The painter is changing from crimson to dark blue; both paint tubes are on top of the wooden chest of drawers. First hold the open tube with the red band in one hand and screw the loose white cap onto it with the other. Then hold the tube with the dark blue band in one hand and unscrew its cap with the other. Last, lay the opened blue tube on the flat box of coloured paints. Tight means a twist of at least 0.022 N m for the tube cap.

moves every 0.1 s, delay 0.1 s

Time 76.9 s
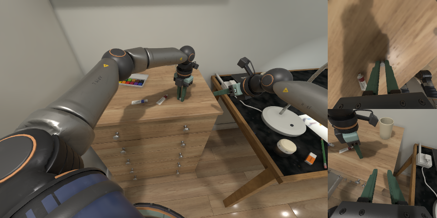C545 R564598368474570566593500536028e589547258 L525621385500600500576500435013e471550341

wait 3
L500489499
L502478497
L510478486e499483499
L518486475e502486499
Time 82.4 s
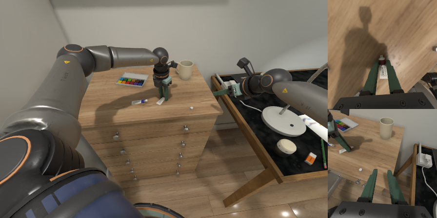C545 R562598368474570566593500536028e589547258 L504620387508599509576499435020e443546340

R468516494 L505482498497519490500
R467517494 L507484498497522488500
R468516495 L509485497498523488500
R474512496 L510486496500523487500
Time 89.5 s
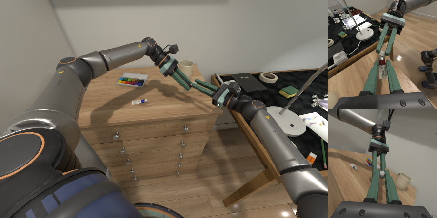C545 R535586371430505572567467567013e578582256 L533592374574561473458510410020e439555339

L499500500501501500500
L499500500503502499500
L500499501505504498500
L501500501506505498500
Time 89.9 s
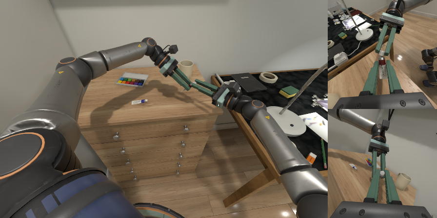C545 R535586370430505572567467567013e578582256 L533592374574561473457513411020e439555339

L501500501506505498500
L501500501506505498500
L501499502506505498500
L501499502506505498500
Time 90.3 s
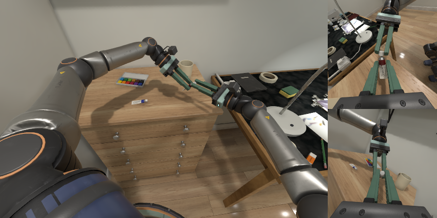C545 R535586371430505572567467567013e578582256 L533592374574562473450524417020e440555339

L501499502506505498500
L501499501507505498500
L501499501507505498500
L501499501506505498500
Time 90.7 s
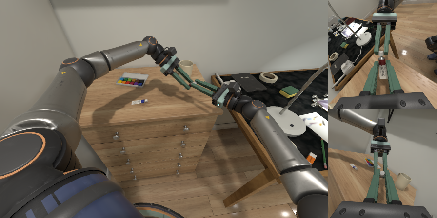C545 R535586371430505572567467567013e578582256 L533592375574562473445532423020e440555339

L502499501505505498500
L502498501505505498500
hold
hold
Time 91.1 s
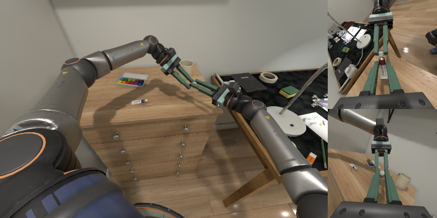C545 R535586371430505572567467567013e578582256 L534591375573562473441539430020e442556339

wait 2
R500501501499500499513
hold
R500500500500500500500
hold
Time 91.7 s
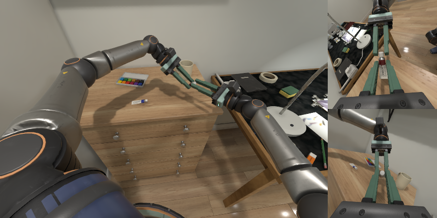C545 R535586371430506572566467567026e578582256 L534591375573562473441540430020e442556339

R500500500501500499500
R502500498503501491500
R504500496505501482500
R504500497507501473500
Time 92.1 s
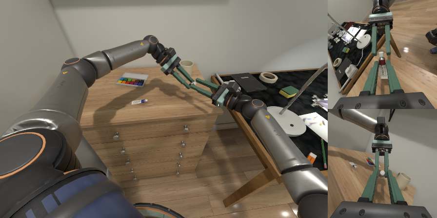C546 R536586370432510572563459565026e581581255 L534591375573562473441540430020e442556339

R501501499508500467500
R499501500508498465500
R500502500507496465500
R500502501506494464500
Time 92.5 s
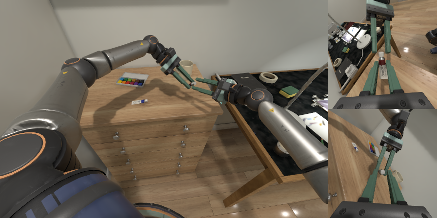C545 R536586370439530574539430560026e587572256 L534591375574562473441540430020e442556340

R499502501505492465500
R499502501504490465500
R500502501503489466500
R499501501502488468500
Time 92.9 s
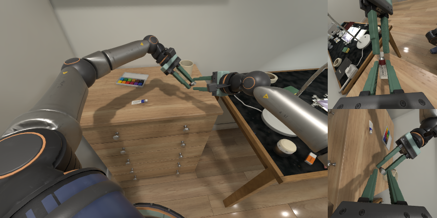C545 R536587370453553571490417555026e586558260 L534591375573562473441540430020e442556340

R499500501500489472500
R500500500499493484500
R500500500500498495500
hold
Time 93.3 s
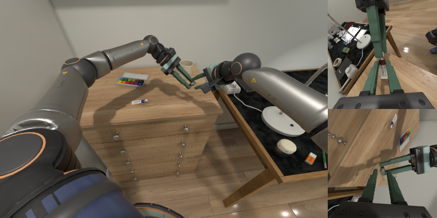C545 R536587370467568565451429550026e579549264 L534591375574562473441540430020e442556339

hold
R499500502501500501497 L500500500500500500497
R499500503501500502496 L500500500500500500496
L500500500500500500508
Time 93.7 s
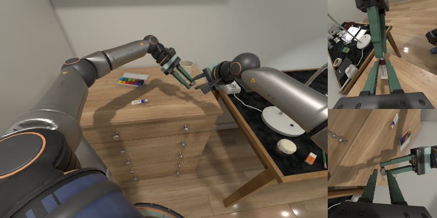C545 R536587371467568566451428549022e578549264 L534591375573562473441540430020e442556340

R500500501500500501497
hold
R500501500500500500497
hold
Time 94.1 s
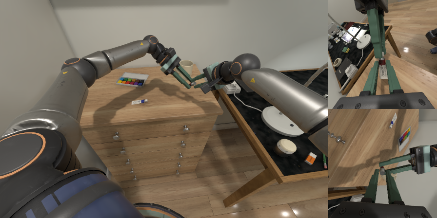C545 R536587371466567566452427549019e578550264 L534591375573562473441540430020e442556340

R500500499500500500497
hold
R500500500500500500497
hold
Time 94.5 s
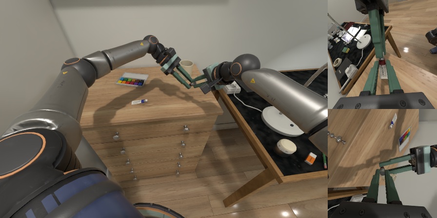C545 R536587371466567566452427549013e578550264 L534591375573562473441540430020e442556340

R500500500499501501500
R500500500495510510500
R500500500489521521500
R500500500484531530500
R500500500481536535500
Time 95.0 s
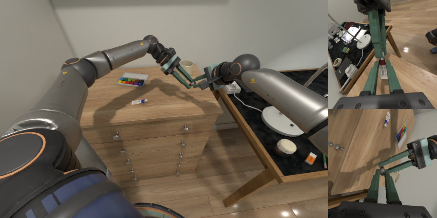C545 R536588371466567566481426565013e578550264 L534591375573562473441539430020e442556340

R500500500480538537500
R500500500480539538500
R500500500480539538500
R500500500480539538500
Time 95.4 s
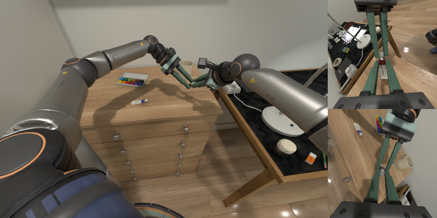C545 R536588371466567566549453573013e578549264 L534591375573562473441539430020e442556339

R500500500479539538500
R500500500479540539500
R500500500479540539500
R500500500480539538500
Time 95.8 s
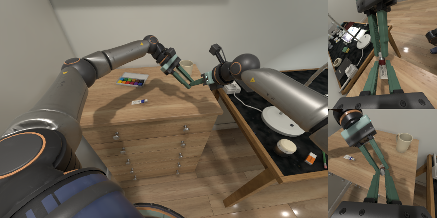C545 R536588371466567566594521527013e578549264 L534591375573562473441539430020e442556339

R500499500480540538500e500493500
R499500500479540539500
R499500500480539539500
R500500500479540539500
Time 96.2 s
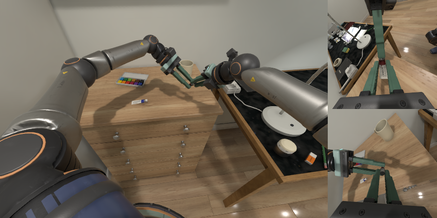C545 R536587371466567566570565470013e578547264 L534591375573562473441540430020e442556340

R500500500479539539500
R500500500480539538500
R500500500480539538500
R500500500480538537500
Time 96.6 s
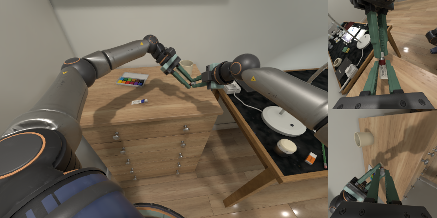C545 R536587372466567566496569428013e578545264 L534591375573562473441540430020e442556339

R500500500482533533500
R500500500486526526500
R500500500492515515500
R499500500497505505508
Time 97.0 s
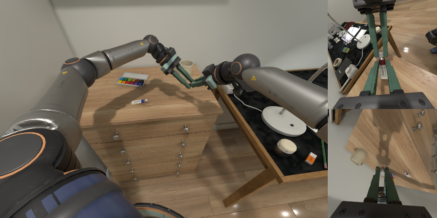C545 R536587372466567566433532433013e578544264 L534591375573562473441540430020e442556339

R499500500500501500500
hold
R501500500
hold
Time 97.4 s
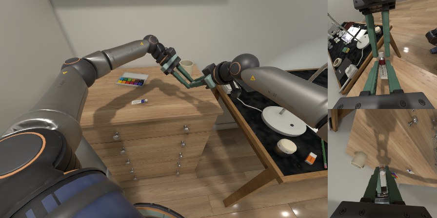C545 R535587372466567566429528435021e577544264 L534591375573562473441540430020e442556340

hold
hold
R500500500505490490500
R500500500511479480500
R500500500515471472500
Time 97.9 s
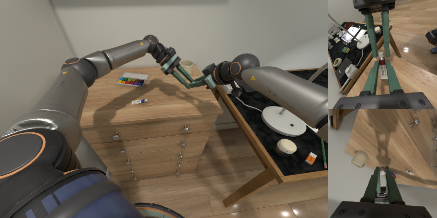C545 R536587372466567566435534432021e577544264 L534591375573562473441540430020e442556340

R500500500518465467500
R500500500519463465500
R500500500520463464500
R501500500520464464500
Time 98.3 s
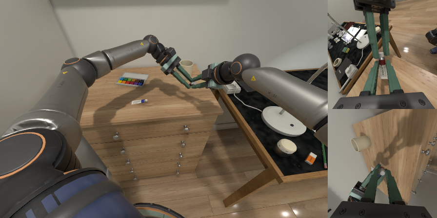C545 R535587372465567566496569428021e578546264 L534591375573562473441540430020e442556339

R500500500520464464500
R500500500519464465500
R500500500519463464500
R500500500520463464500
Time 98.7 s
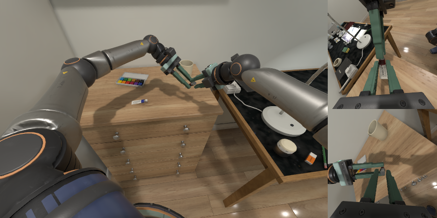C545 R536587371465567566573564474021e578547264 L534591375573562473441540430020e442556340

R500500500520463464500
R500500500520463464500
R500500500519463464500
R500500500519463464500
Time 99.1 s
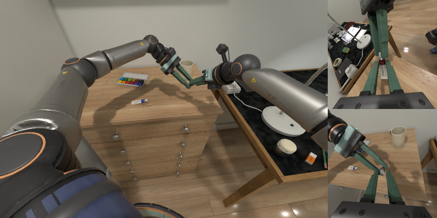C545 R536587371465567566593514534021e578549264 L534591375573562473441540430020e442556340

R500500500520463464500
R500500500520463465500
R500499500520463464500
R500500500520464464500
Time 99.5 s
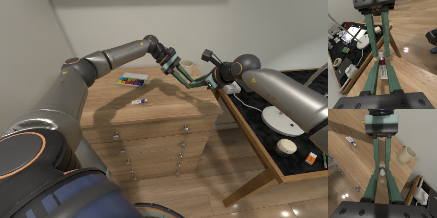C545 R536587371465567566560462570021e578549264 L534591375573562473441540430020e442556340

R500500500520464465500
R500500500519463465500
R500500500520463464500
R500500500520464464500
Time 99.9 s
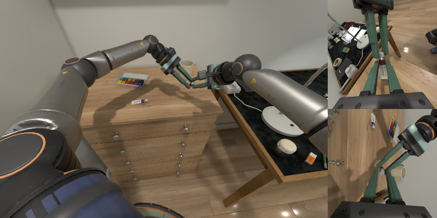C545 R536587372464566566487427567021e578550264 L534591375573562473441540430020e442556340

R501500500520464464500
R500500500517468470500
R500500500514475476497
R500500500508486486496
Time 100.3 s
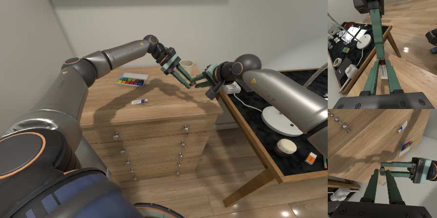C545 R536587371464566566426437523021e578551264 L534591375573562473441540430020e442556340

hold
R499500500500499499497
R500500500500500500500
R500499500500500500497
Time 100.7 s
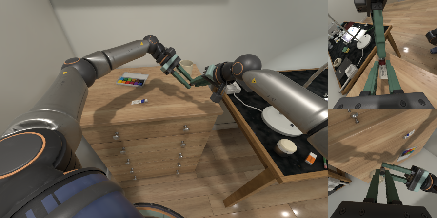C545 R536587371464566566417446509014e578551264 L534591375573562473441540430020e442556339

hold
R500500500
R500500500499502502496
R500500500495510510509
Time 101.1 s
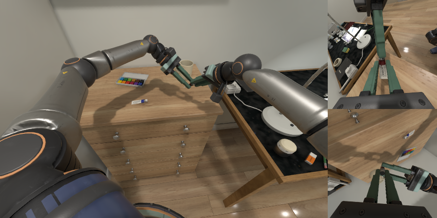C545 R536587371464566566417445510013e578551264 L534591375573562473441540430020e442556339

R500500500489520520500
R500500500484528528500
R500500500481534533500
R500500500480536535500
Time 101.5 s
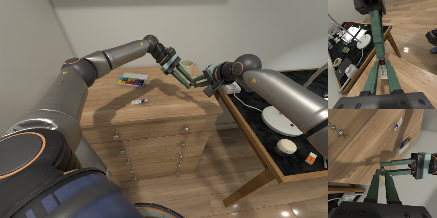C545 R536587371464566566448428545013e578551264 L534591375573562473441539430020e442556339

R500500500480536536500
R500500500480536536500
R500500500480537536500
R500500500480537536500
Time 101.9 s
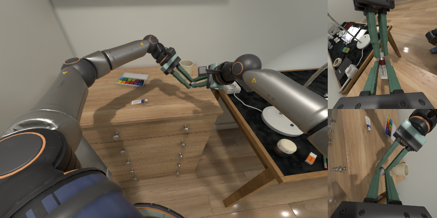C545 R536587372464566566521437575013e578550264 L534591375573562473441539430020e442556339

R500500500480536536500
R500500500480537536500
R500500500480537536500
R500500500479537536500
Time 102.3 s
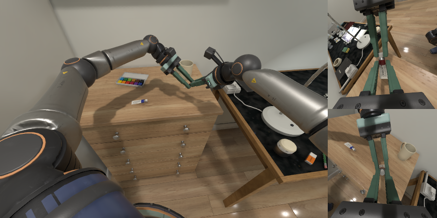C545 R536587372465566566581487557013e578550264 L534591375573562473441539430020e442556339

R500500500479536536500
R500500500480536536500
R500500500480537536500e500494500
R500500500480537536500
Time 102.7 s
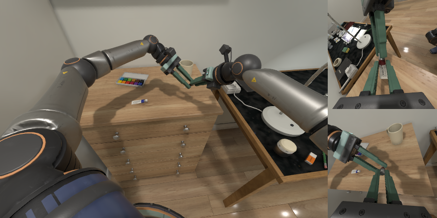C545 R536587372464566566589546502013e578549264 L534591375573562473441539430020e442556340

R500499500480537536500
R500500500480537536500
R500500500480536536500
R500500500480536536500
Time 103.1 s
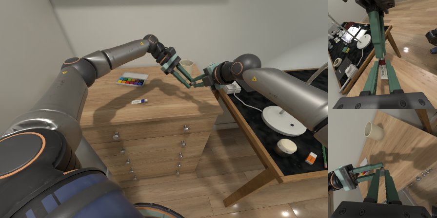C545 R536587372464566566530575441013e578546264 L534591375573562473441540430020e442555340

R500500500480537536500
R500500500480536536500
R500500500480535535500
R500500500482531531500
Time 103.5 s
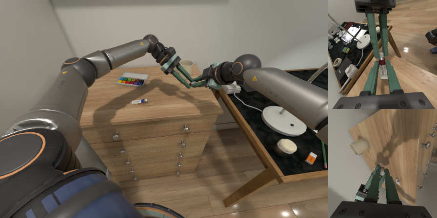C545 R536587372464566566455549426013e578545264 L534591375573562473441539430020e442555340

R500500500486525524500
R500500500492514514500
L500500500501500500508
hold
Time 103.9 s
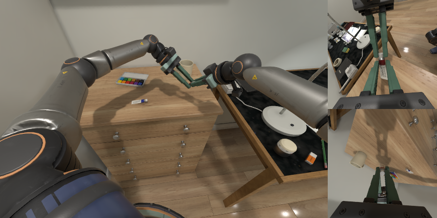C545 R536587372464566565429527434013e577544264 L534591375573562473441540430019e441555339

hold
hold
L500500500500500500508
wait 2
R500500500500500500513
hold
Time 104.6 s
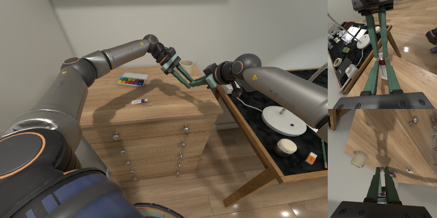C545 R536587372464566566430527434014e577544264 L534591375573562473441540430018e441555339

hold
hold
R501497497
R503493493
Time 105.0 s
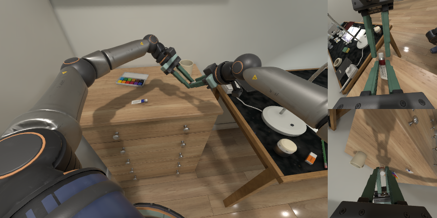C545 R536587372464566565430527434026e577544264 L534591375573562473441540430018e441555339

R506491491 L496503502497496503500
R505491491 L489508504493490510500
R504493493 L483512506489484515500
L480514507488479519500
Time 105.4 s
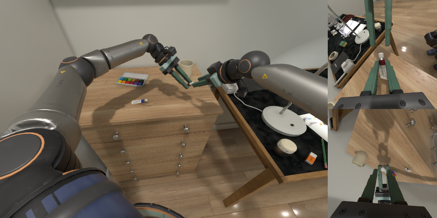C545 R538583368464566566430527434026e583540261 L530594377568569477447525419018e440554339

L480514508488476520500e496486500
L480514508488475520500
L481513508489474518500
L481513507491472518500
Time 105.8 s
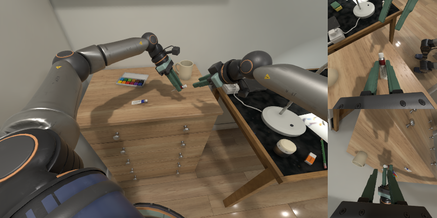C545 R538584368464566566430527434026e583541261 L522600380555582484472500404018e439550339

L480513507493472518500
L480513507494472516500
L481514507495471515500
L481515507496469515500
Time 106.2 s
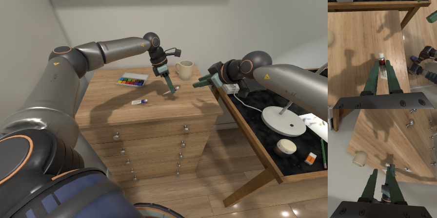C545 R538584368464566566430527434026e583541261 L513607383535594496522488403018e438547339

L483515507498469514500
L484516506499468513500
L487517505501470512500
L490518504502473510500e509498502
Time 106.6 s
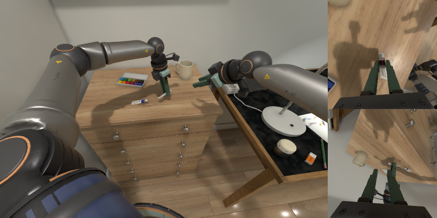C545 R538584368464566566430527434026e583541261 L506614386516599506564495424018e441546339

L494518502502481507500e509498502
L497516501501491503500
L500511500
hold
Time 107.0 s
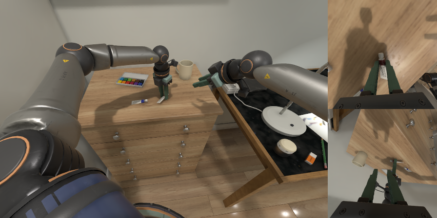C545 R538583368464566566430527434026e583540261 L504620387508599510577500436018e443546340

L500501500500500500513
hold
hold
hold
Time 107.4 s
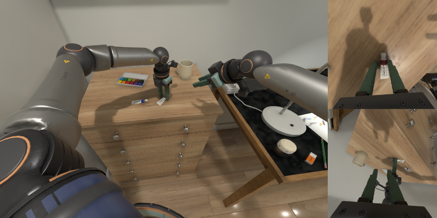C545 R538583368464566566430527434026e583540261 L504620387508599510577500436031e443546340

hold
hold
hold
L499488499
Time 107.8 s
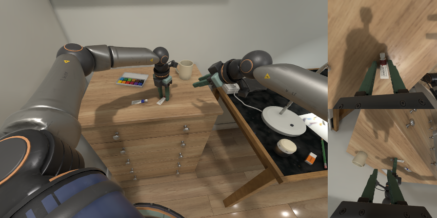C545 R538583368464566566430527434026e583540261 L504620387508599510577500436031e443546340

L497477498500503499500
L487473496500514497500
L474477494500525494507
L462486493502531492500
